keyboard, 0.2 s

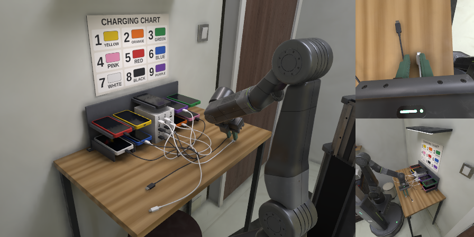R 242 510 966, 32 87 38, 76 0 -65, 20. Camera 1384, 1 41 91, 100 -2 0

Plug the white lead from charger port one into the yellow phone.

> a1 f1
